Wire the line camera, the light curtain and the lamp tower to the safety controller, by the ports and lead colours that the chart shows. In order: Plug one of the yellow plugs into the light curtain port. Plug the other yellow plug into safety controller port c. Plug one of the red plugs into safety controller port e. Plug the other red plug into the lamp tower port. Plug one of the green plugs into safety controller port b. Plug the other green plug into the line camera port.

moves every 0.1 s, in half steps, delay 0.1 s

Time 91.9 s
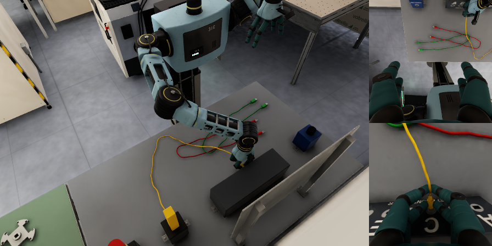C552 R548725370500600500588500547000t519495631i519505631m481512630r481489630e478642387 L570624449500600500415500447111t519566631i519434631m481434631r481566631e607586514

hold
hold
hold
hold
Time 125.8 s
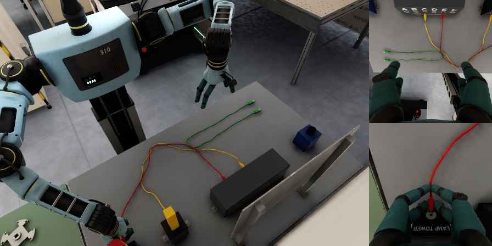C552 R429725297500600500585500553000t518493631i519508631m481512631r481489631e370630326 L520648399500600500415500447111t519566631i519434631m481434631r481566631e527600475

R510500482
R512500480
R511500478
hold
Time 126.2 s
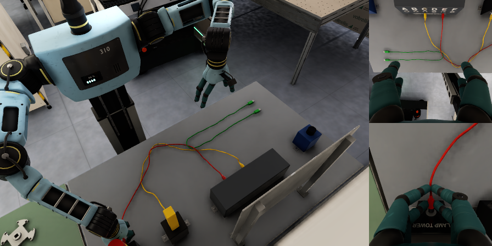C552 R430725296500600501585500553000t518493631i519508631m481512631r481489631e372631326 L520648399500600500415500447111t519566631i519434631m481434631r481566631e527600474

R510498482
hold
hold
hold
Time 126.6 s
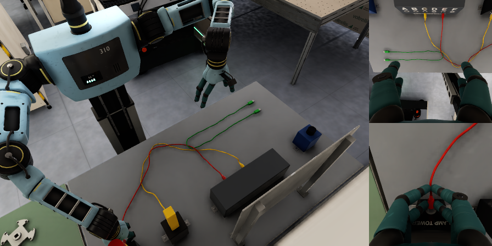C552 R431725295500600501584500553000t518493631i519508631m481512631r481489631e373631327 L520648399500600500415500447111t519566631i519434631m481434631r481566631e527600474

hold
R500500496
R496500504
R494498506
hold
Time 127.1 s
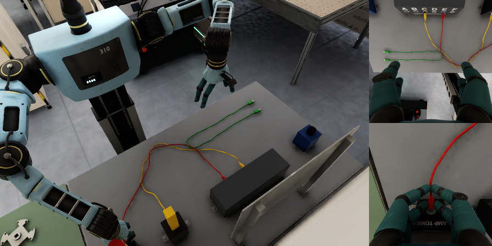C552 R431725295500600500585500553000t518493631i519508631m481512631r481489631e372631326 L520648399500600500415500447111t519566631i519434631m481434631r481566631e527600474

R496498504
hold
hold
hold
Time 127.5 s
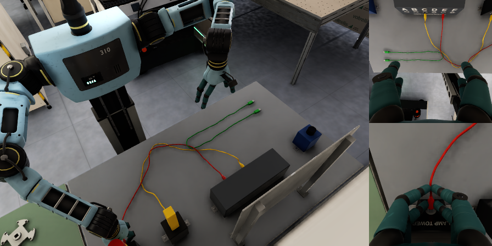C552 R430725296500600500585500553000t518493631i519508631m481512631r481489631e371630326 L520648398500600500415500447111t519566631i519434631m481434631r481566631e527600475

R498500502i500468479r500529482 L510514514500492500500t500494500i500506500m500506500r500494500
R500498500t500514492i500478486m500478488r500521488 L525532525500482500500t500488500i500512500m500512500r500488500
Rt500498498i500497496m500495497r500504497 L541552539500458500500t500488500i500512500m500512500r500488500
R498494502t500487500i500512499m500507500r500491500 L549562547500432500500t500489500i500511500m500511500r500489500
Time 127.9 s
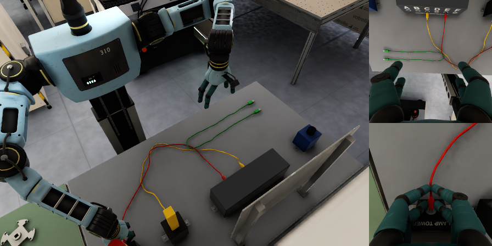C552 R430725296500600500585500553000t518493631i519508631m481513631r481489631e371630326 L522650400500600500418500442100t519558631i519441631m481441631r481559631e527602476

R490474510t500485501i500514500m500509501r500489501e488476492 L553564549500410498500t500489500i500511500m500511500r500489500
R479446525t500486501i500515501m500510501r500489501e460456487 L553564549500398498500t500489500i500511500m500511500r500489500
R455420547t500494500i500507500m500506500r500494500 L549560545500392498500t500489500i500511500m500511500r500489500
R434404566t500499500i500502500m500502500r500498500 L545558545500388498500t500489500i500511500m500511500r500489500
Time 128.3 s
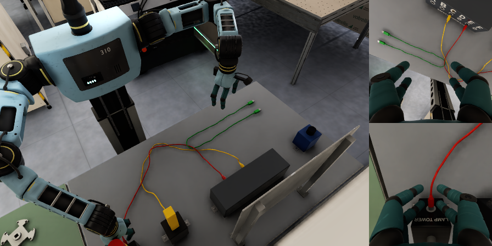C552 R428719298500600499585500553028t518478631i519522631m481522631r481478631e366625324 L532662408499600500458499409071t519543631i519455631m481455631r481545631e524611485

R424410572 L543554543502384498500t500489500i500511500m500511500r500489500
R430426566 L541552541502384498500t500489500i500511500m500511500r500489500
R451454547 L541550537500382498500t500488500i500512500m500512500r500488500
R473476527 L541550537500382498500t500488500i500512500m500512500r500488500
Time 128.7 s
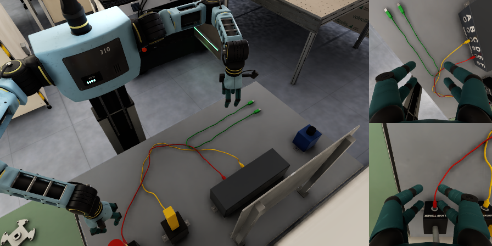C552 R418706308501600499585500553027t518478631i519522631m481522631r481478631e351617324 L539670415500600500519500402046t519530631i519467632m481467632r481533632e522616489

L541548535500382498500t500494500i500511500m500511500r500489500
L541548535500382500500t500496500i500506500m500506500r500494500
L539546535500382500500t500496499i500505499m500505499r500495499
L537546535500382500500t500489496i500514495m500514495r500486495
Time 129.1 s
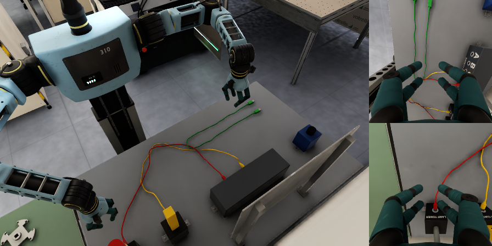C552 R417705309500600500585500553027t518478631i519522631m481522631r481478631e349616325 L545678420500600500573500432028t519522631i519477631m481477631r481523631e520617492

L537544535500382500500t500499500i500502500m500502500r500498500
L537544535500382498500
L537544535500382498500
L537546535502382498500
